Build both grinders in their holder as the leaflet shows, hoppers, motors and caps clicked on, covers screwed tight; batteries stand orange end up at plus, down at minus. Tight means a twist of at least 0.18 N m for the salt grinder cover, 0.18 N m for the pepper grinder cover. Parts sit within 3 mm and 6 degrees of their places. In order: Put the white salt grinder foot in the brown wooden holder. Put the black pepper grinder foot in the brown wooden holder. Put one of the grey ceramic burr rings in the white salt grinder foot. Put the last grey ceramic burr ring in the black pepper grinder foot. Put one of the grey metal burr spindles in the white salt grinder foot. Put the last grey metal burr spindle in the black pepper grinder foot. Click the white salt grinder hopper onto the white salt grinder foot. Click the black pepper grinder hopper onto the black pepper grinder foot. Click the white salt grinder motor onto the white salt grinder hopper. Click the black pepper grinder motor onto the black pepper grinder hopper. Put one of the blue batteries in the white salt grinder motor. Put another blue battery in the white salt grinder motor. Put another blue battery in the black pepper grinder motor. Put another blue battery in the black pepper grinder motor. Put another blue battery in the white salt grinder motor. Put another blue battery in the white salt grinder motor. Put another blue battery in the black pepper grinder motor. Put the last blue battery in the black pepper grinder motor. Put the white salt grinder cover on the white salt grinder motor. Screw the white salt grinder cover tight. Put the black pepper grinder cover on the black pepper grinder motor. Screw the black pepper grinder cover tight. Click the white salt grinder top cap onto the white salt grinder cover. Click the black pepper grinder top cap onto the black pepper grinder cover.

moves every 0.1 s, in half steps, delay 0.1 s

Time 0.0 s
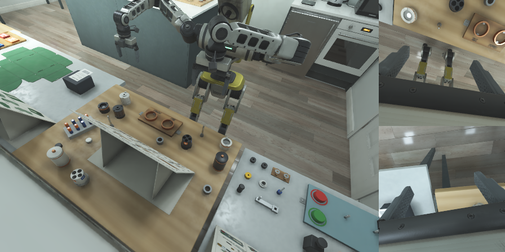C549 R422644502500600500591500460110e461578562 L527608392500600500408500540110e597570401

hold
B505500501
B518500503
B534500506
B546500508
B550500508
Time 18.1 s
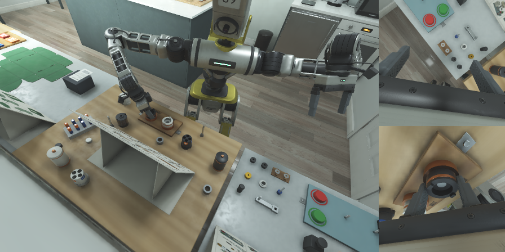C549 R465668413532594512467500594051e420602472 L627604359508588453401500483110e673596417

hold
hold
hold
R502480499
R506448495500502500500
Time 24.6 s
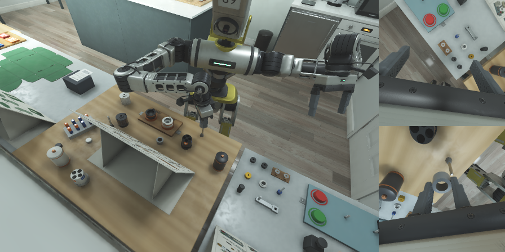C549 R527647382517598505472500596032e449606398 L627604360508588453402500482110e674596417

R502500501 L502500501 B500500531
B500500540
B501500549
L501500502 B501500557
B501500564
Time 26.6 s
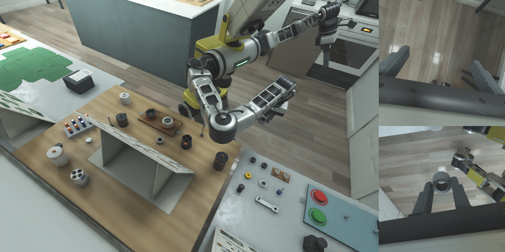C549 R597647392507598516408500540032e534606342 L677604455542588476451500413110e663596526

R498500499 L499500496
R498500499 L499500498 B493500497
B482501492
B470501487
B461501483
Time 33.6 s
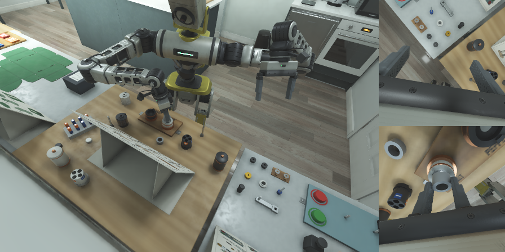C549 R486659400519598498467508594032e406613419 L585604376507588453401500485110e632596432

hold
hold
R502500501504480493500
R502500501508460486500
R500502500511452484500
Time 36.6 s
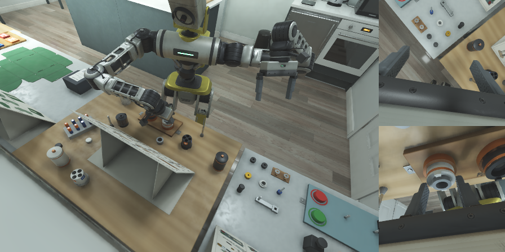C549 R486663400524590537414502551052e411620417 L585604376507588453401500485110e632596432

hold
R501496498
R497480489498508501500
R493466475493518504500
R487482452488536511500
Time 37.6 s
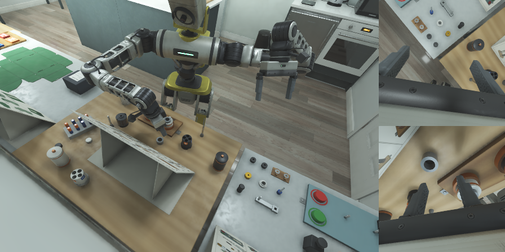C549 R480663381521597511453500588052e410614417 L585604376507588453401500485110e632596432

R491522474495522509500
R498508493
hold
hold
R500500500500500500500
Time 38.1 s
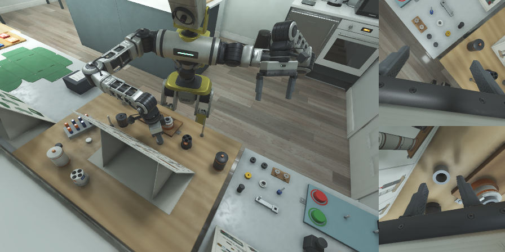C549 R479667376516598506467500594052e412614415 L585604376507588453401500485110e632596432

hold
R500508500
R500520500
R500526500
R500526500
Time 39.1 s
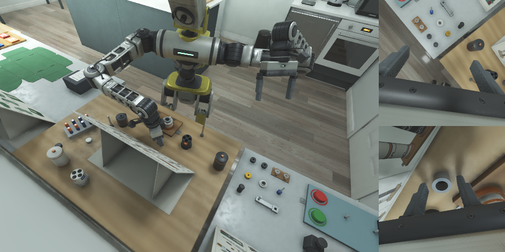C549 R479673376516598506467500594052e412617416 L585604376507588453401500485110e632596432

hold
hold
hold
R498486508500498500500
R496464520498494499500
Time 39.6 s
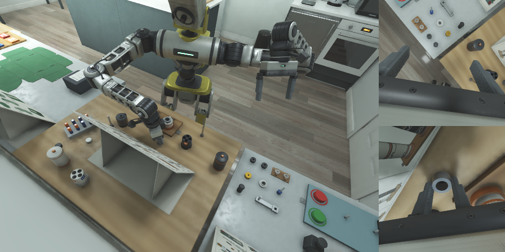C549 R479673376516598506466500594032e412617416 L585604376507588453401500485110e632596432

R488446540498484499500
R476440566496474499500
R465444582495466496500
R461454591497460497500
R458464594497458497500e446480555
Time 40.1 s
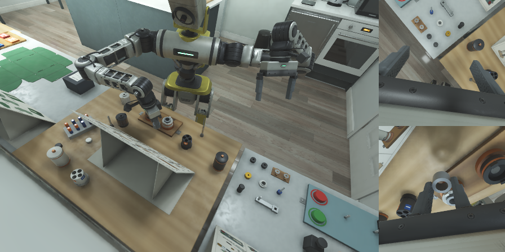C549 R473659392517598505447505585032e403612422 L585604376507588453401500485110e632596432

R458474594497460495500e443486567
R465494583499466496500e455496560
R476518562499476498500
R485526535500488500500
R494514513500496500500
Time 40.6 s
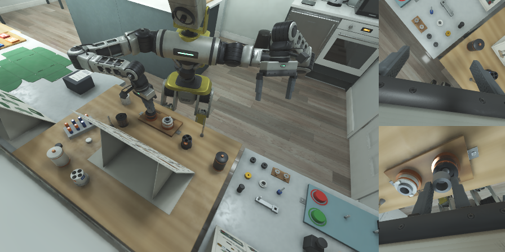C549 R464657412518598507425509565032e390610438 L585604376507588453401500485110e633596432

R499504504
hold
hold
R501506498
R501512498
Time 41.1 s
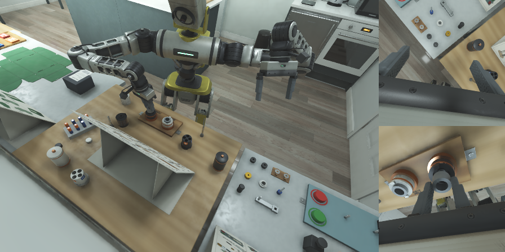C549 R464658413518598507424509565032e389611439 L585604376507588453401500485110e632596432

R501512498
R500508500
R498504501
R497504503
R499506502505500504500
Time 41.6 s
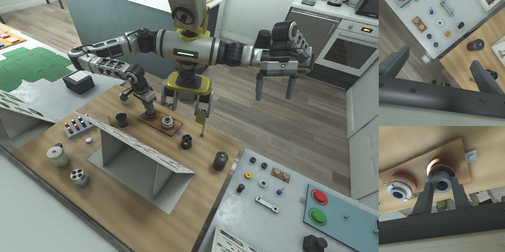C549 R464661413518598507424509565032e389612440 L585604376507588453401500485110e632596432

R500510500508500509500
R502512499508500509500
R502512499506500508500
R501510498
hold
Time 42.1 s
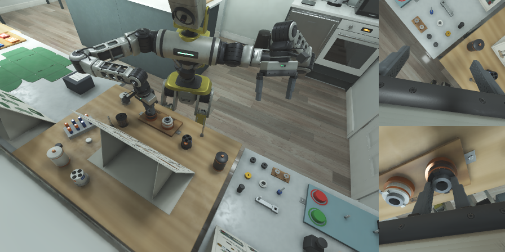C549 R464664413512598513424500565032e391613435 L585604376507588453401500485110e632596432

R500500500
hold
R500500500500500500515
hold
hold
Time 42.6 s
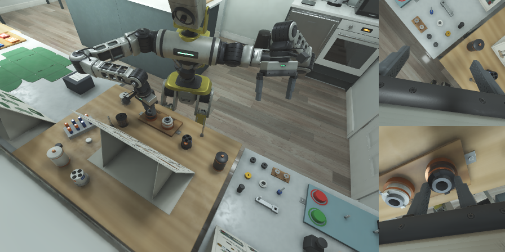C549 R464664413512598513424500565047e392613435 L585604376507588453401500485110e632596432

hold
R502496501
R511474497
R526454489
R559458478497500503500
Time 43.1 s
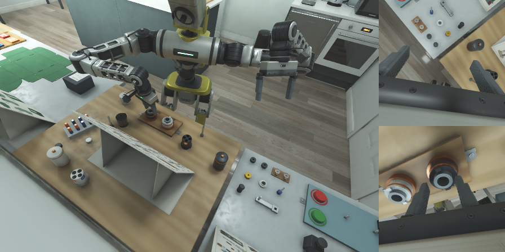C549 R466660412512598513424500565047e392612434 L585604376507588453401500485110e632596432

R587472467494500505500
R603482462494500505500e593480413
R604488460494500507500
R604490460492500506500
R604490460493500504500
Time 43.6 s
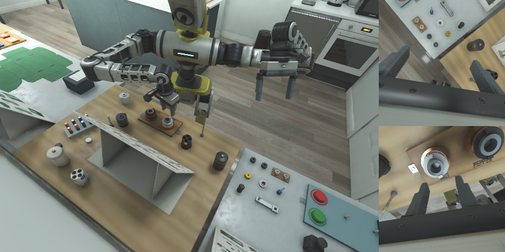C549 R490654403506599509424499565047e413607414 L585604376507588453401500485110e632596432

R604492460493500504500
R604492460492500506500
R604492460493500504500
R601496461493500504500
R582510468
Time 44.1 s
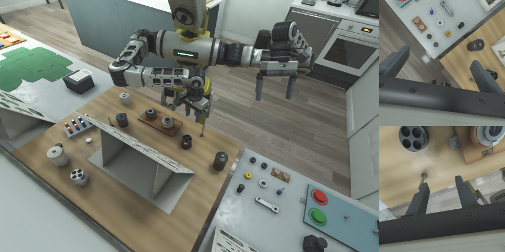C549 R518651392501600503424499565047e444603403 L585604376507588453401500485110e632596432

R559518478496500501500
R529514486
hold
R501502498
hold
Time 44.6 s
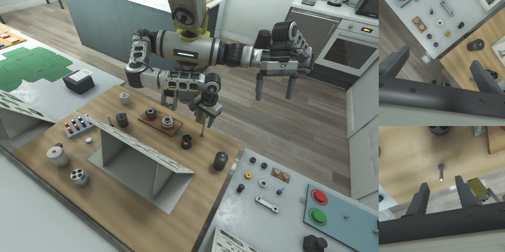C549 R529654388500600500424500565047e458604402 L585604376507588453401500485110e632596432

R500502500500500500483
R500504500e500494500
R501508498
R499516498
R500524500
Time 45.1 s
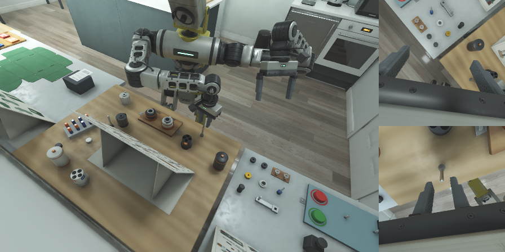C549 R529655388500600500424500565030e458603402 L585604376507588453401500485110e632596432

R500532500
R500536500
R500530500
R500520500
hold
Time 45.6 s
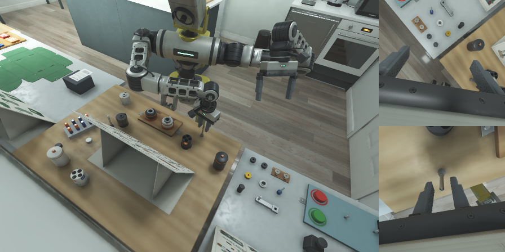C549 R529663388500600500424500565030e458608402 L585604376507588453401500485110e632596432

hold
hold
R500500500500500500470
hold
hold
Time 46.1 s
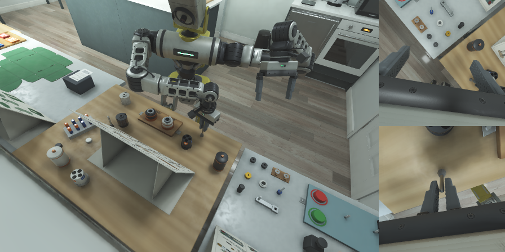C549 R529664388500600500424500565007e458608402 L585604376507588453401500485110e632596432

hold
R493484502
R479458506498500499500
R452444513497500497500
R420448522497500495500
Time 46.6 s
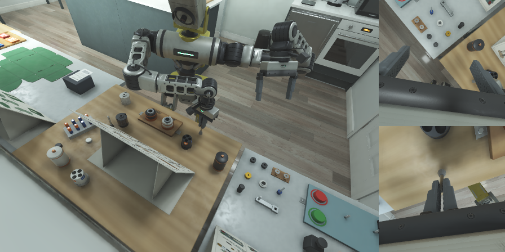C549 R526658389501600499424501565006e456606402 L585604376507588453401500485110e632596432

R400456529497500495500e390480511
R393460531497500495500e385478522
R393464531497500495500
R391466530495500494500
R404480528497500497500
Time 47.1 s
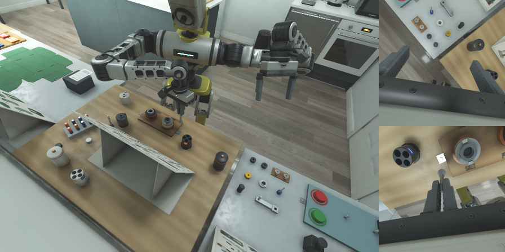C549 R499647397506600495424508565006e427601407 L585604376507588453401500485110e632596432

R427504522499500498500
R456514514
R481510507
hold
hold
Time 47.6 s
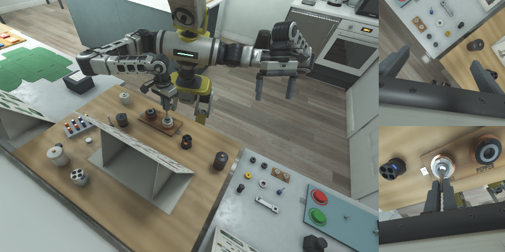C549 R485647401508599493424511565006e410603416 L585604376507588453401500485110e632596432

hold
R499504498
R499510496498500501500
R501512498
R502508501
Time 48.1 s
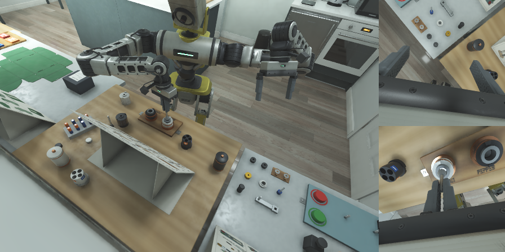C549 R485648400508599493424511565006e410603416 L585604376507588453401500485110e632596432

R499504502
R497504503
R500506500505500506500
R503510497509500511500
R506516495509500511500
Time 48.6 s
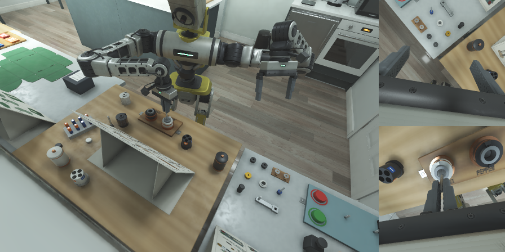C549 R485650401505600495424507565006e411604415 L585604376507588453401500485110e632596432

R506520495508500509500
R503518497
R501514498
R500508500
hold
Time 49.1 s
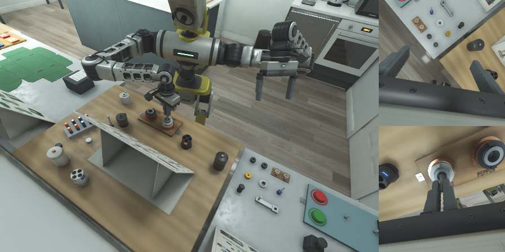C549 R486654400500600499424500565006e415605412 L585604376507588453401500485110e632596432

hold
R500500500500500500524
hold
hold
hold
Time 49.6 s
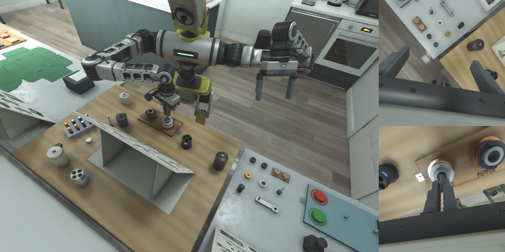C549 R486654400500600499424500565006e415605412 L585604376507588453401500485110e632596432

hold
hold
hold
hold
R498482499
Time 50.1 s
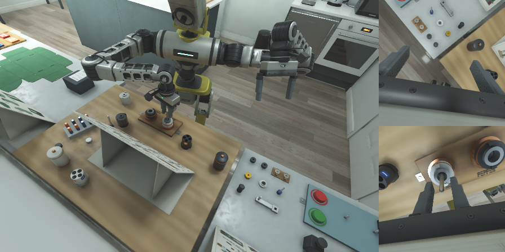C549 R486654400500600499424500565030e415605412 L585604376507588453401500485110e632596432

R496450501
R471438500502498499500
R428452497505496497500e442478541
R395474494506494495500e419494564
R385492495506492495500e412506578
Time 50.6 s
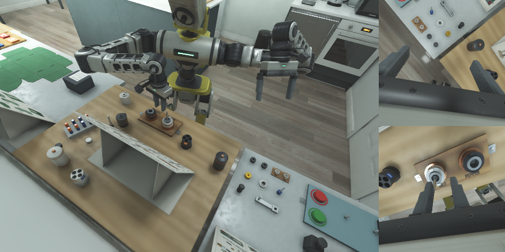C549 R475643399501600501423500563030e409600417 L585604376507588453401500485110e632596432

R384504497508490494500
R385506495508490494500
R385508495507490496500
R383512495509490497500
R385516495509492497500e466502567
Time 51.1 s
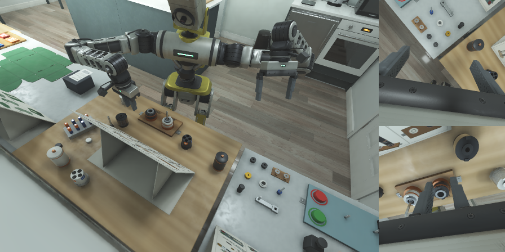C549 R444644398506599508417501556030e389604439 L585604376507588452401500485110e632596432

R385520495507492498500
R401530496505492497500
R430544496
R461538497502496501500
R485518500502498501500
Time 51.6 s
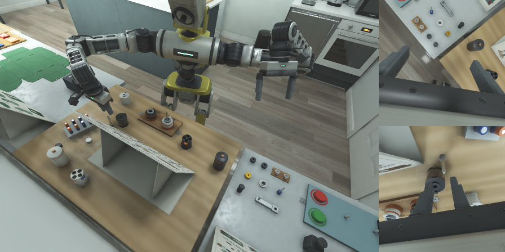C549 R419652397509599515414500551030e382606453 L585604376507588453401500485110e632596432

hold
hold
hold
hold
hold
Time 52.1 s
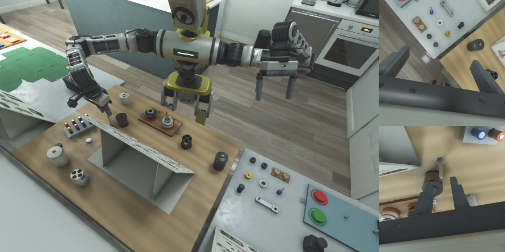C549 R418654397509598515414500551030e382607454 L585604376507588453401500485110e632596432

R502500499
hold
hold
hold
R499514502
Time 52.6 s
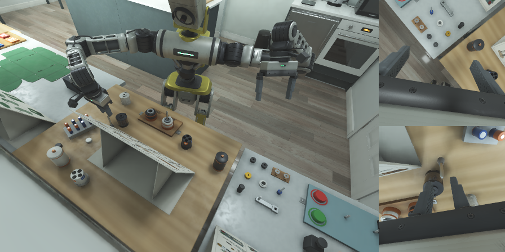C549 R418653397509598515414500551030e382607453 L585604376507588453401500485110e632596432

R499530502
R498538501
R498538499
R500530500
R502520501
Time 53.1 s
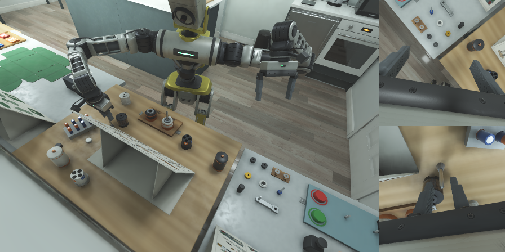C549 R418662397509598515414500551030e382609454 L585604376507588453401500485110e632596432

R500510500
hold
hold
hold
R500498500500500500470
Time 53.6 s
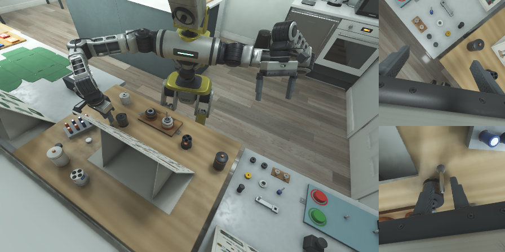C549 R418664397509598515414500551030e382610454 L585604376507588453401500485110e632596432

hold
hold
hold
R508486502498498499500
R521458508498496499500
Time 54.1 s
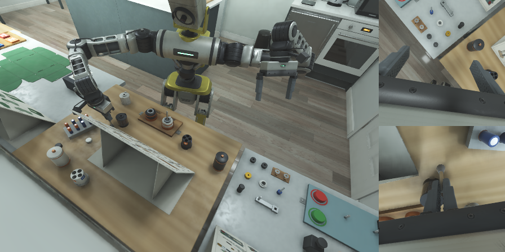C549 R418663397509598515414500551006e382610454 L585604376507588453401500485110e632596432

R547442518499490498500
R581446528499482496500
R602458536498476493500e512484468
R609462541498474491500
R611464541498474491500
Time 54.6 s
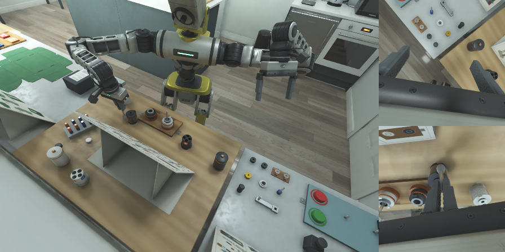C549 R437650404510599514407504537006e383607450 L585604376507588453401500485110e632596432

R611466541498474491500
R598480535500478494500
R574504526500486494500
R545514516501492496500
R519510508
